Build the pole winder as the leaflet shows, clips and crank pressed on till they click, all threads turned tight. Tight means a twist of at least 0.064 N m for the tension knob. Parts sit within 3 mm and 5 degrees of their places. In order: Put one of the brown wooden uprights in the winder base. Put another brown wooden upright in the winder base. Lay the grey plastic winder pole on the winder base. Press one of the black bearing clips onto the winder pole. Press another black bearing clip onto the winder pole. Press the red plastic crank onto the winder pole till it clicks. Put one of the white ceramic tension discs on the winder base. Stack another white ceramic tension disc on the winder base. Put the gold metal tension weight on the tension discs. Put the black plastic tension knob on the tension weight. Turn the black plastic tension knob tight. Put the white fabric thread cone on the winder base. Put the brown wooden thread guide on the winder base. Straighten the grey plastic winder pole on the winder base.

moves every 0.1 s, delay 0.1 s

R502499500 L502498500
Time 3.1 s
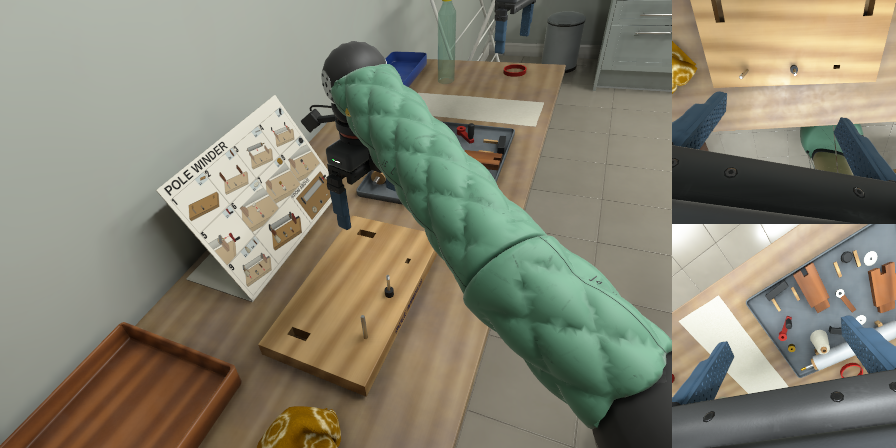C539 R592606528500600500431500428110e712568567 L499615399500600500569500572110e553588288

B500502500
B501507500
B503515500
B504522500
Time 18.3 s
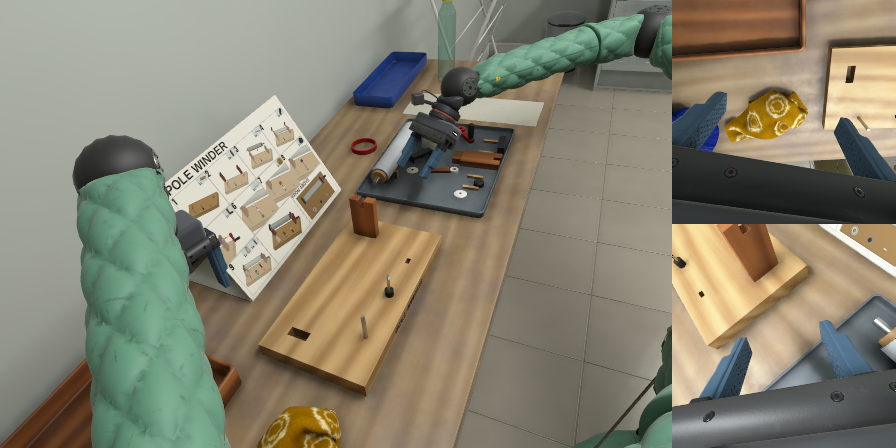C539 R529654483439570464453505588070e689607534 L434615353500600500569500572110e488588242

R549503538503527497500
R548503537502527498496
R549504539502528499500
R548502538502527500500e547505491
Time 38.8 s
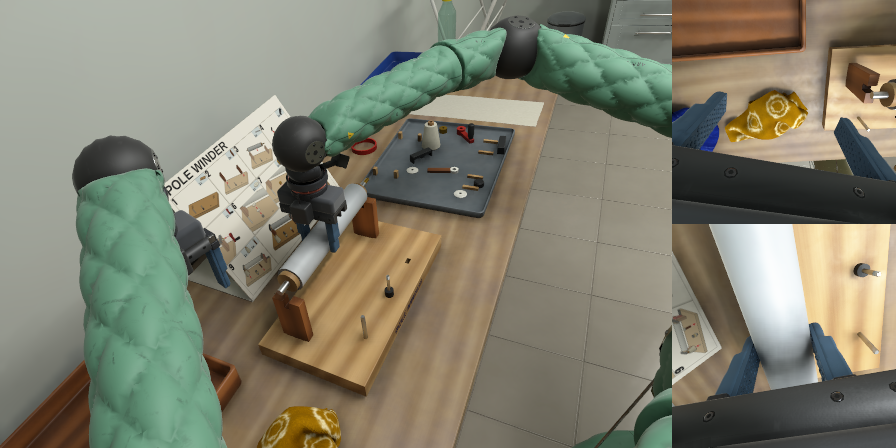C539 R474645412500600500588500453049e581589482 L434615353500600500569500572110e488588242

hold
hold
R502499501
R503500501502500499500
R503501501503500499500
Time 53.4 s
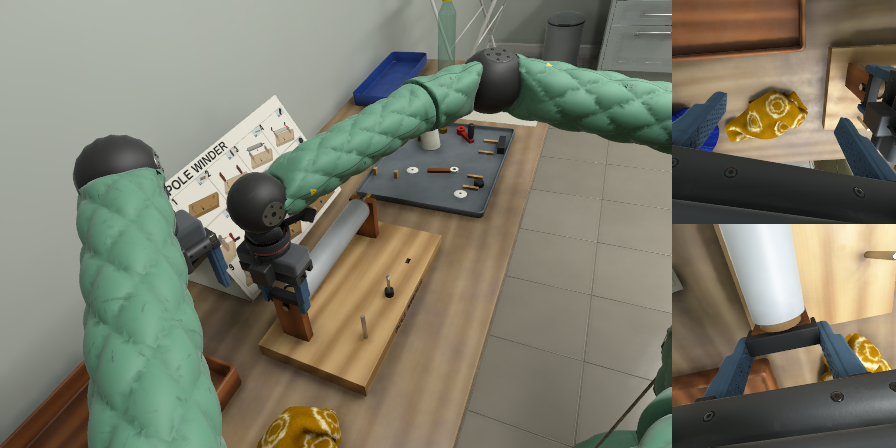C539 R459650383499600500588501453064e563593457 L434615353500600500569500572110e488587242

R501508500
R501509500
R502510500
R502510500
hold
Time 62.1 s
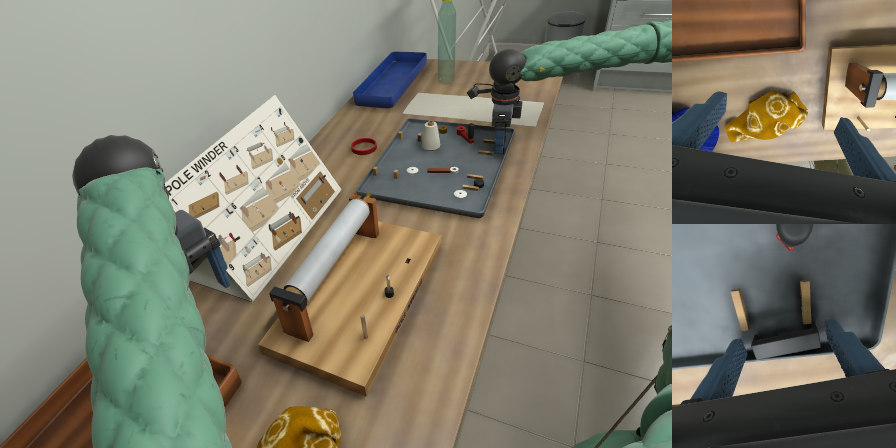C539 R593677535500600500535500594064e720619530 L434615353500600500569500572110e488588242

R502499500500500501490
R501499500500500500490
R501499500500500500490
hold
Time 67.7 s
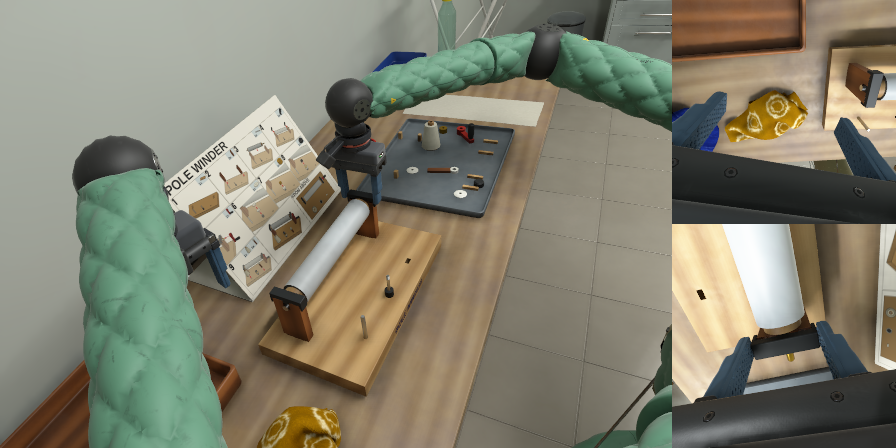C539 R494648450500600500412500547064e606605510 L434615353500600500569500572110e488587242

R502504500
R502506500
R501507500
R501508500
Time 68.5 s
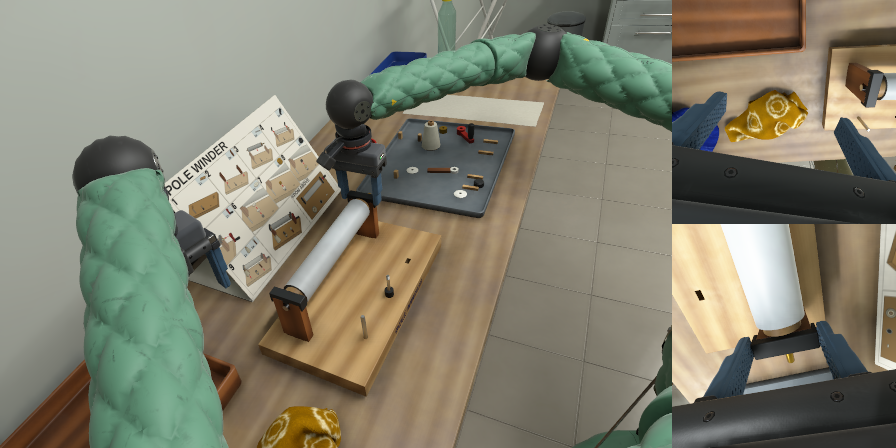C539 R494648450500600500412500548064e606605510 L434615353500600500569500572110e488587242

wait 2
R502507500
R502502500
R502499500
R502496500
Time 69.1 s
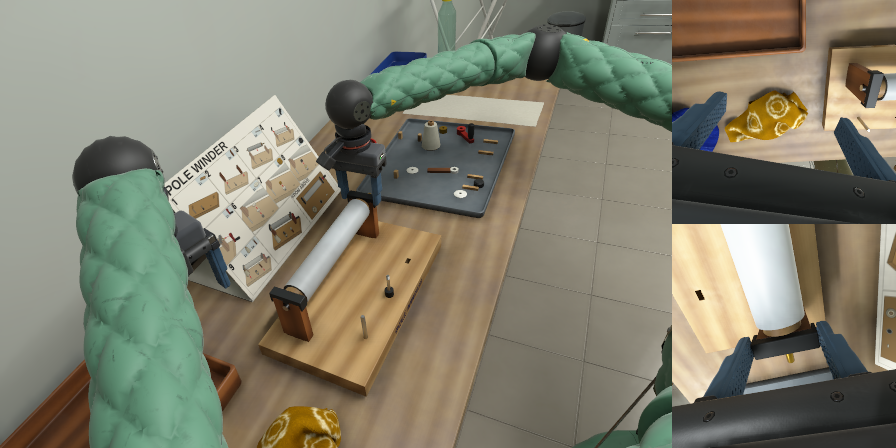C539 R494648450500600500412500548064e606605510 L433616354500600500569500572110e488587242

hold
hold
hold
hold
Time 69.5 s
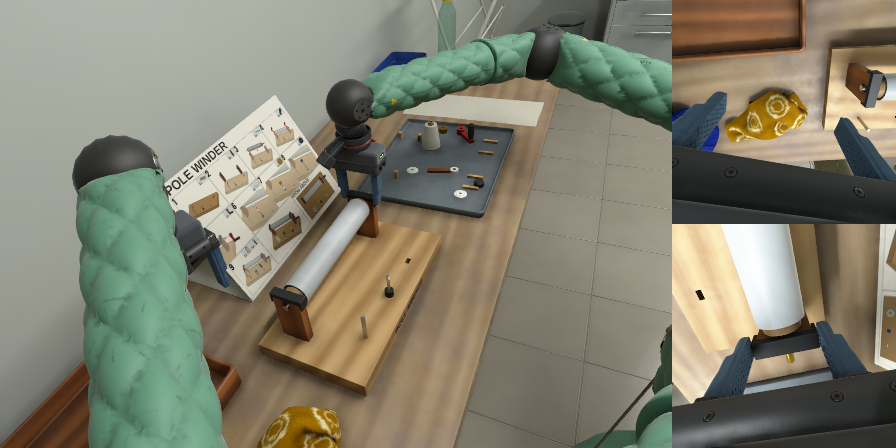C539 R494648450500600500412500547064e606605510 L434615353500600500569500572110e488587242

hold
R501499500
R501500500500500500529
hold
hold
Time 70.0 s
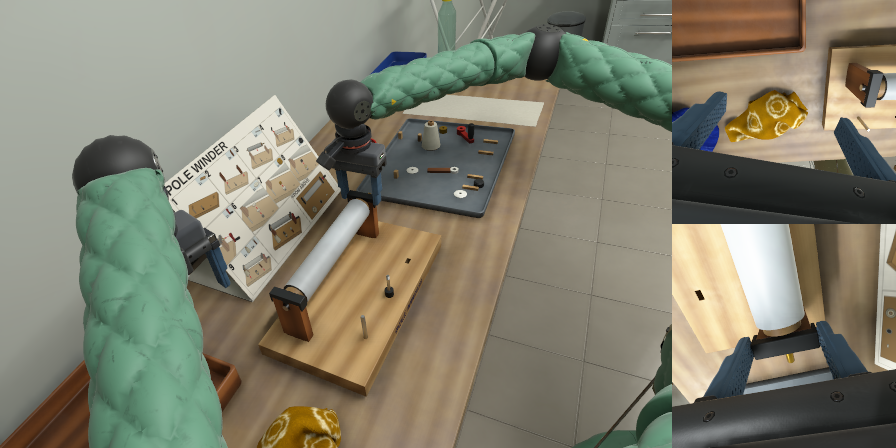C539 R494648450500600500412500547067e606605510 L434615353500600500569500572110e488587242

hold
hold
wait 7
R502499499
hold
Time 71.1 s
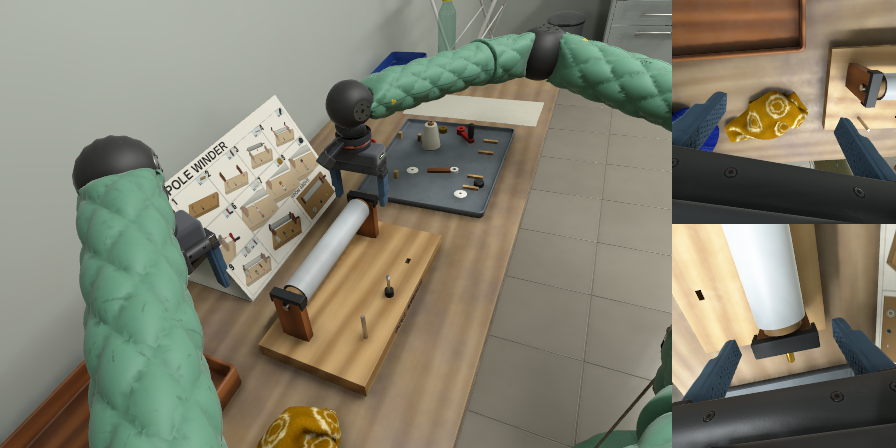C539 R494648450500600500412500547093e606605510 L434615353500600500569500572110e488587242

hold
R501498500
hold
R501497500
R502491500
R504484503500502500496
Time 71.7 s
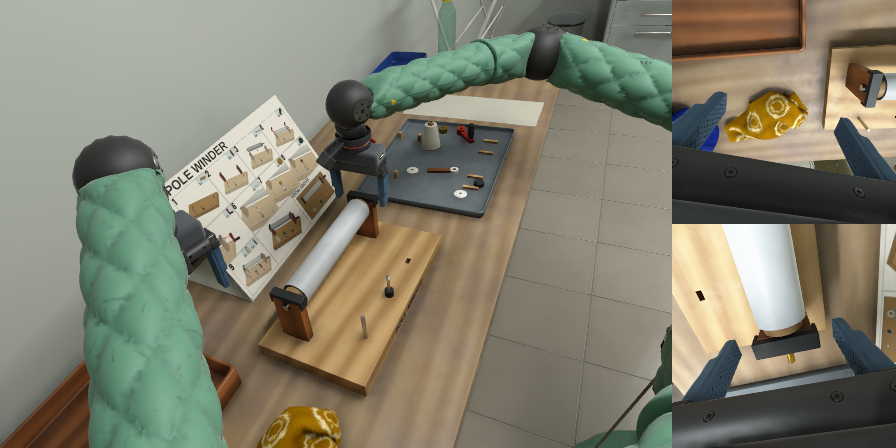C539 R494648450500600500412500547093e606605510 L434615353500600500569500572110e488587242

R511481514498510500500
R519483527496519500491
R527492539494526499500
R532501545493531499494e538509524
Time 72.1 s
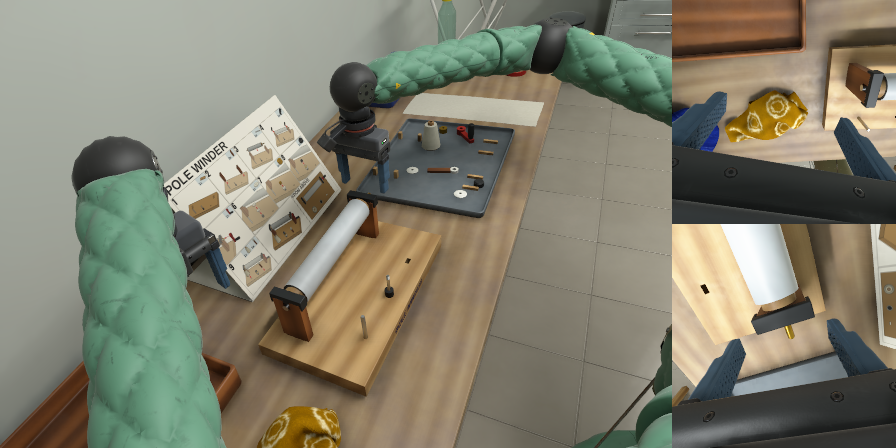C539 R500641457500600496423502564084e616603516 L434615353500600500569500572110e488587242

R533506548493534498500
R532506547493534497495
R532507547492534497500
R533507548492534497495
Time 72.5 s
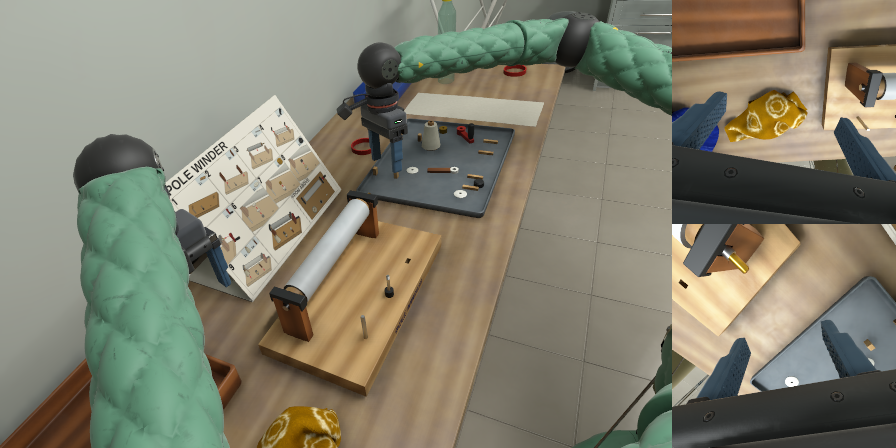C539 R513644478498599486463513592073e636608526 L434615353500600500569500572110e488587242

R534507549492534495500
R532506547492532494494e539509512
R532506547492532494500e538507510
R533506548492533493495e536507508
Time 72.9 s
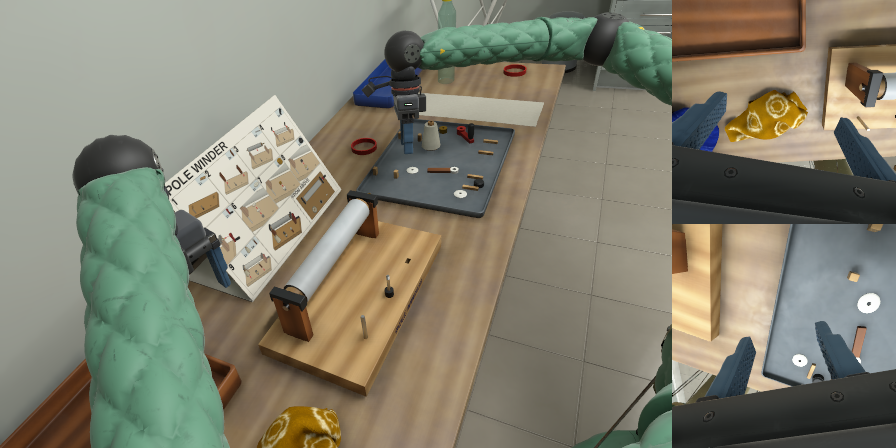C539 R526647496496597476507524597062e652611531 L434615353500600500569500572110e488587242

R533507548491533492500e534509507
R533506549491533491494
R533506547491531490500
R533508547490531489496
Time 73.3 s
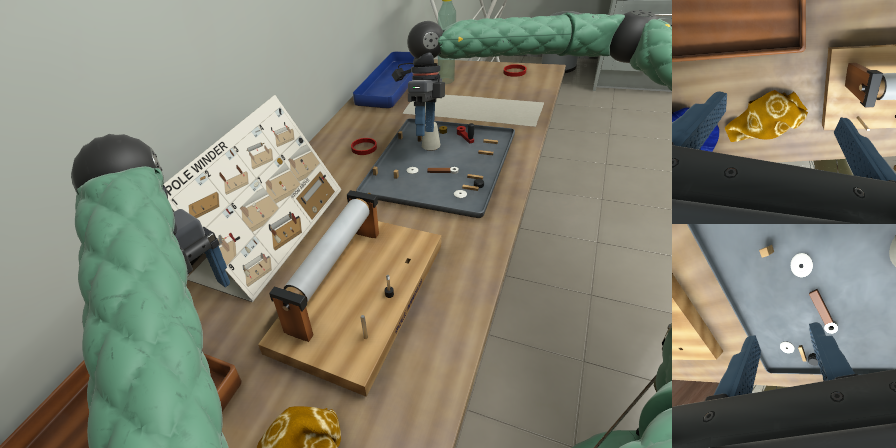C539 R542651519492593465560532573051e674614535 L434615354500600500569500572110e488587242

R532505547490530488500
R533505549490531487500
R533506548491530487500
R534507550490531486500e513501499
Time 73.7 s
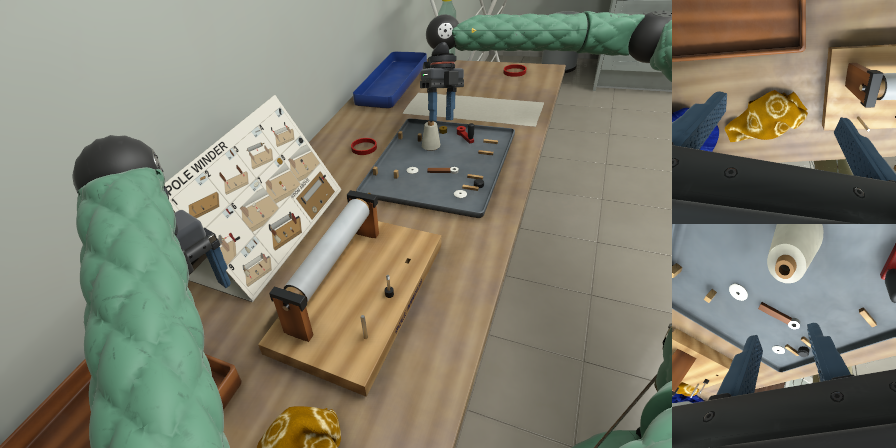C539 R555654539490589455590527533047e686616535 L434615353500600500569500572110e488587242

R533506549490530485500
R531507546490528486500
R526515538491524488500
R521525527493518490500
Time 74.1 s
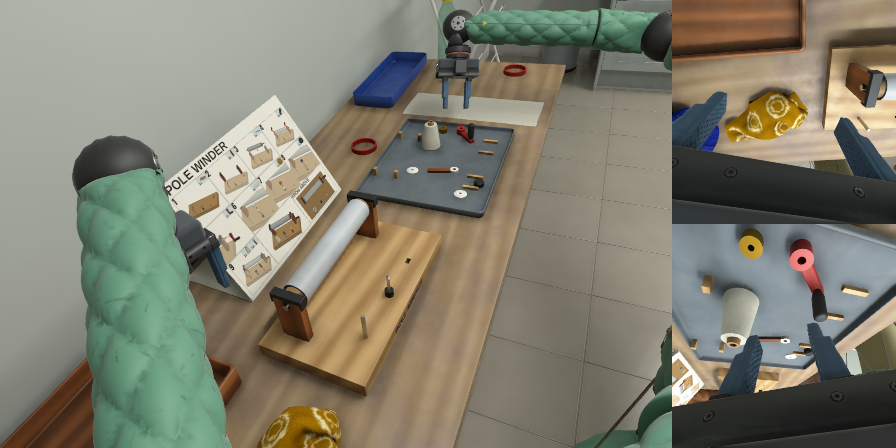C539 R569658560487583447599508488047e692617535 L434615353500600500569500572110e488588242

R512525514497511494500
R505520504
R501510498
R501502498500500500500
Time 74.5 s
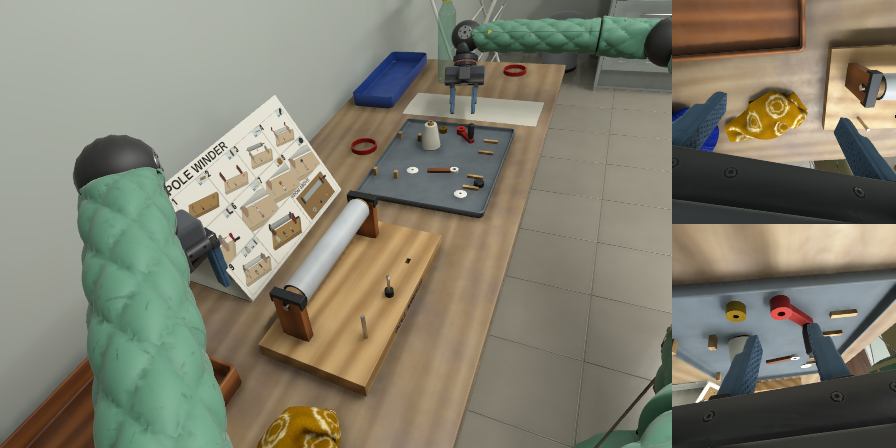C539 R573668565485582445597500475047e693620535 L434615354500600500569500572110e488588242

R501499499
hold
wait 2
R500499500
hold
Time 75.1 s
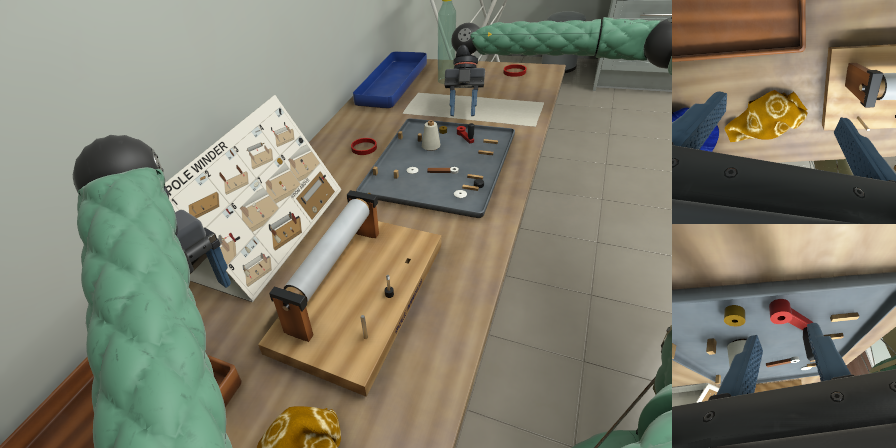C539 R573668565485582445597500474047e693620535 L434615354500600500569500572110e488588242

hold
hold
R500505497
R500511495500501500500
R500514494
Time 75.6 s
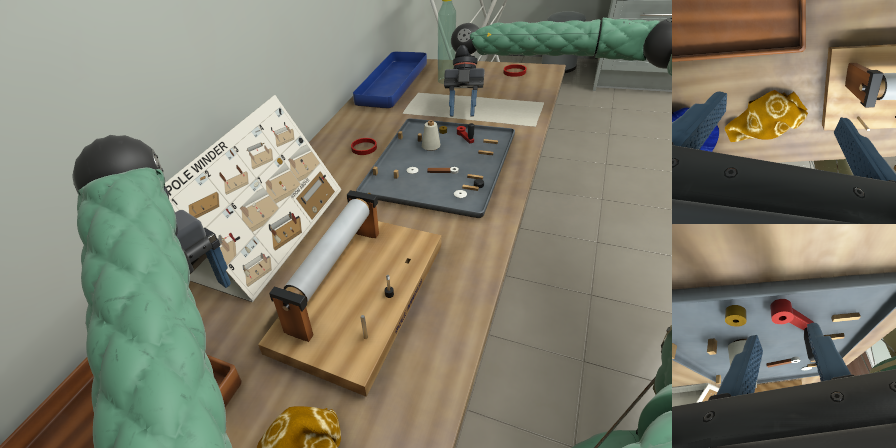C539 R572670564485582445597500474047e693621535 L434615353500600500569500572110e488588242

R500513495
R500513495
R500512495
R500509496
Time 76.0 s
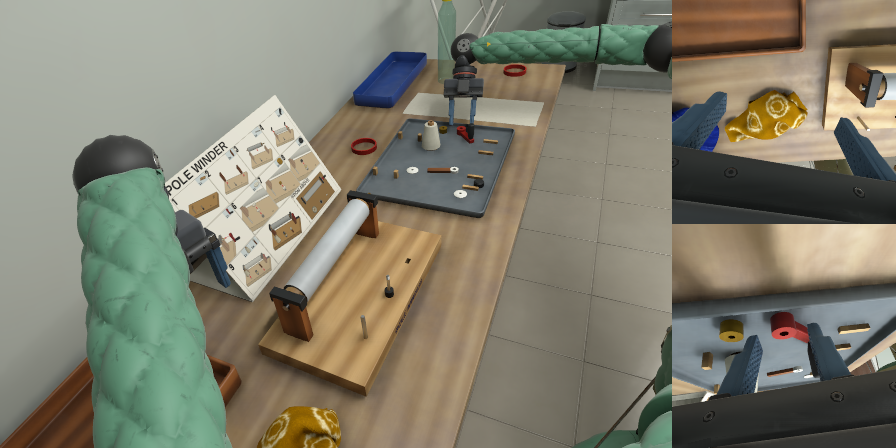C539 R572675562485582445596500474047e694623535 L434615353500600500569500572110e488588242

R501507497
R501503499
R501500500
R501498500500500501460
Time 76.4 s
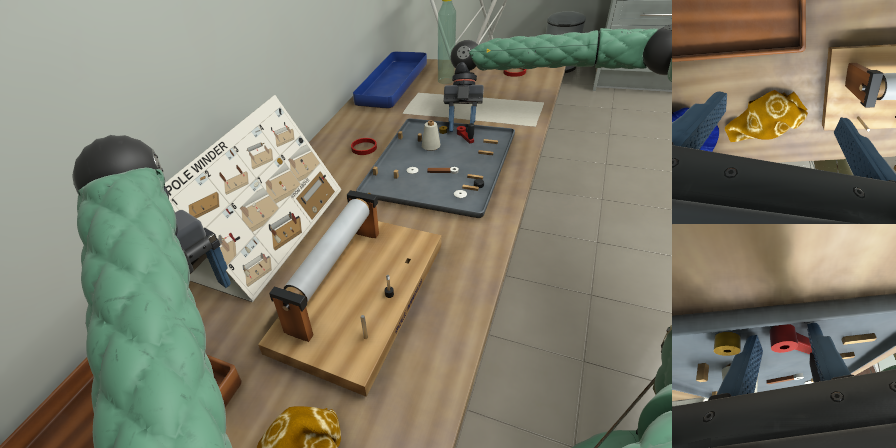C539 R572679561485582445596500474047e694624535 L434615353500600500569500572110e488588242

R501499500500500500460
R501499500500500500460
hold
R501499499500500500473
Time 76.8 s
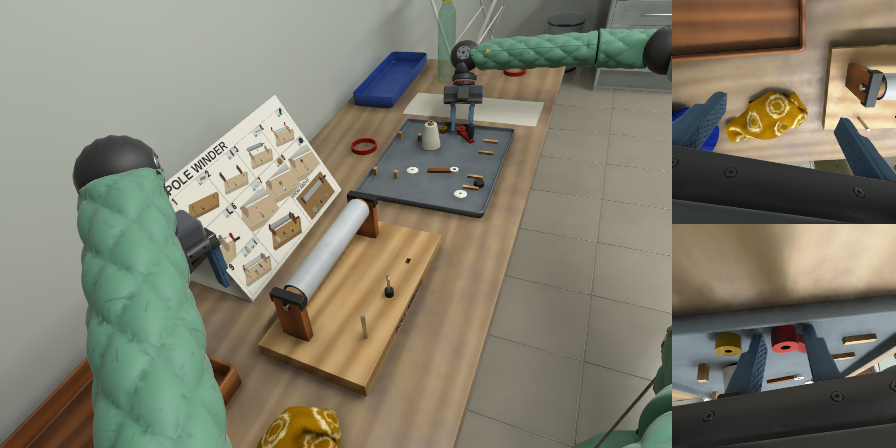C539 R572679561485582445596500474027e694625535 L434615353500600500569500572110e488588242

R501499499
hold
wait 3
R501491499 L506501506501505500496
R500482497500499502500 L512505514503512500487
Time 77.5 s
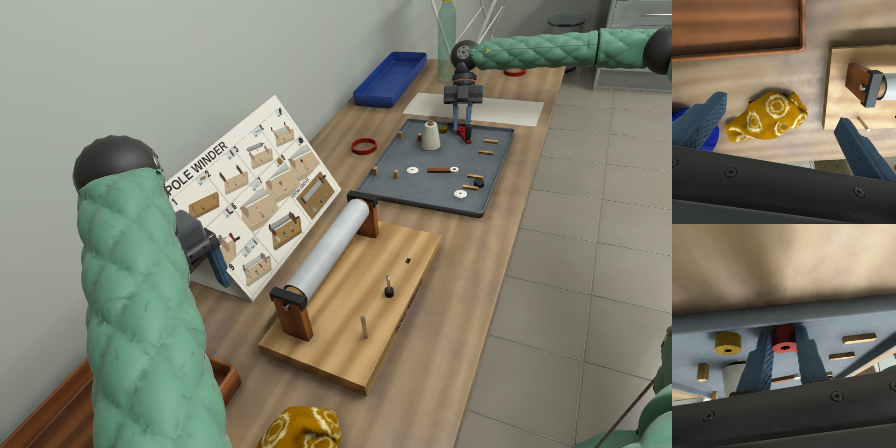C539 R572678561485582445596500474023e694624535 L434615354500600500570500572110e488588242

R496476489500494505500 L519510524504521500500
R492476478500489510500 L524513531506528500490
R485481464499482516500 L528517537507532500500e492494516
R481487453499476521500 L530518540508534500493e491494518
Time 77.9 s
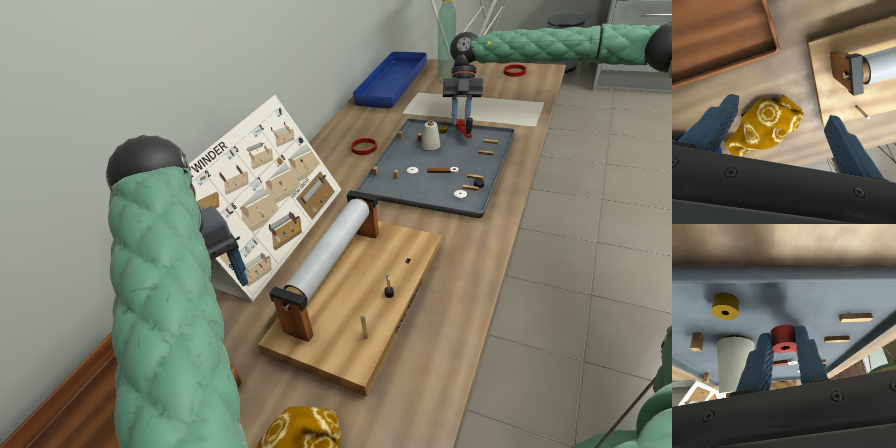C539 R569670556483581444598507482023e694623535 L441620363501600505587496550087e486589244

R478490447499473523500 L531517540508535500500e490495520
R478490446499472524500 L531517539508535501494e489496521
R476490445500472525500 L532518540509535502500e489495523
R476490447500473524500 L529518538509533502496
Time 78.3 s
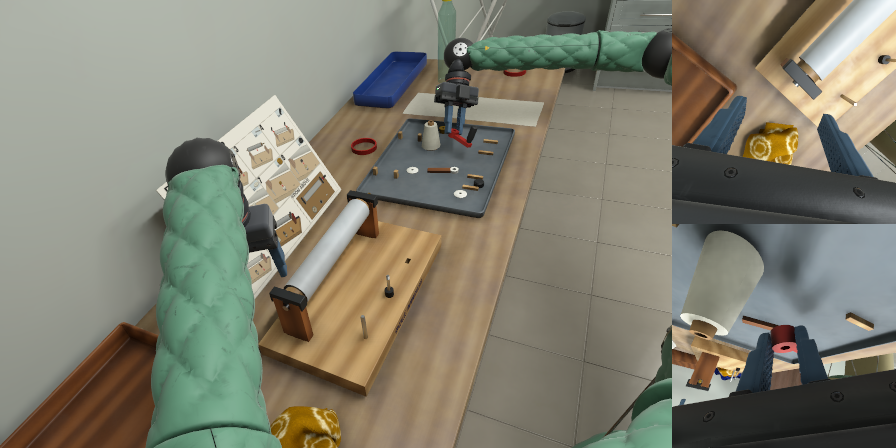C539 R558665532481574436587543524023e691628535 L455629382507599515600494493074e483587252

R474490447500473525500e473516499 L528521536508530502500
R472490449500474526500e468515499 L523524530507523501500
R469489450500474527500 L516523520505514501500
R468490453499475527500 L507517509
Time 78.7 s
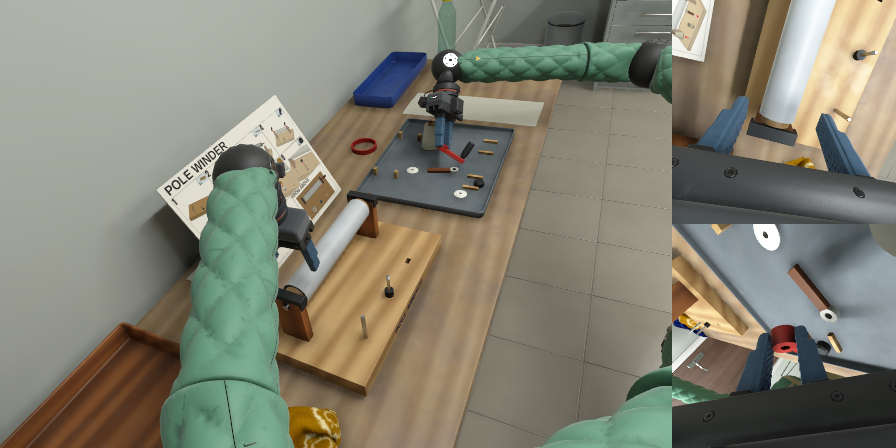C539 R546662510482568429550569553023e680635534 L466640396512597522589499455070e479588259

R465489453499475528500 L503508503501501500500
R463490455500476528500
R462490458500478529500
R461490459499478529500e451521487
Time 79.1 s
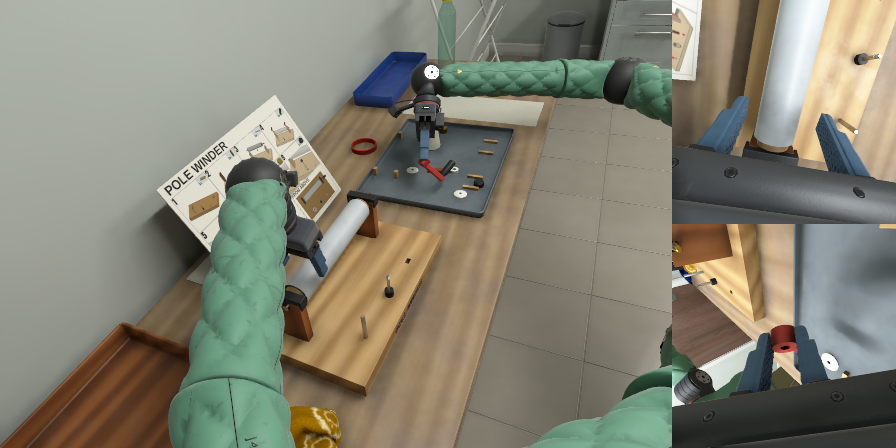C539 R532658493483562423503578562023e667641533 L466643397512597523588500453070e479589259

R460490459499478529500
R459489459499478530500
R460490460499479530500
R464491465499481526500
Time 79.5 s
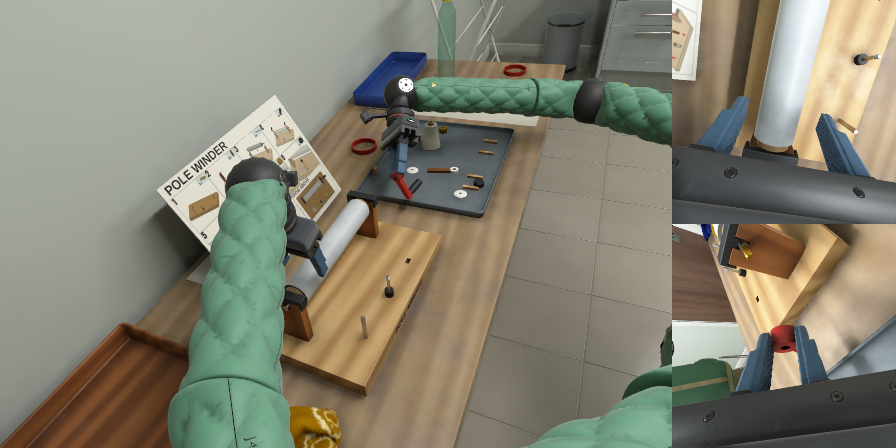C539 R514654475484554417450568554023e646650527 L467643398512597523588500453070e479589259

R475493472500487518500
R486496480500494509500
R495497491
R500498497500500501500
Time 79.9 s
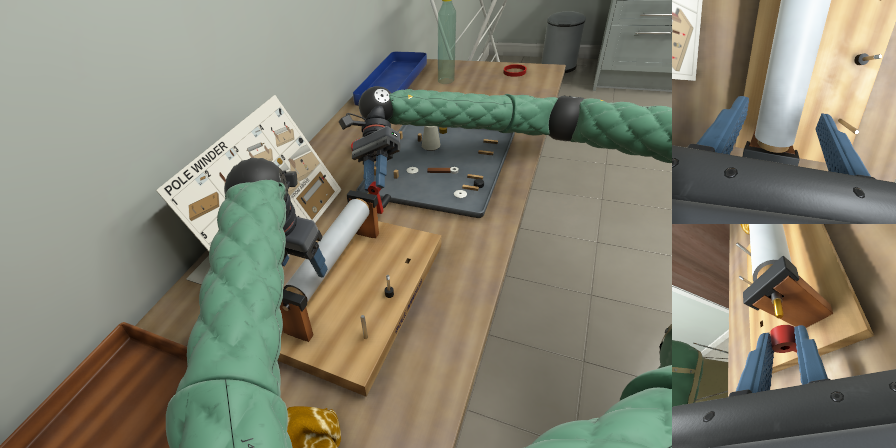C539 R501652462487550414424550541023e631655520 L466643398512597523588500453070e479589259

hold
hold
R501499500
hold
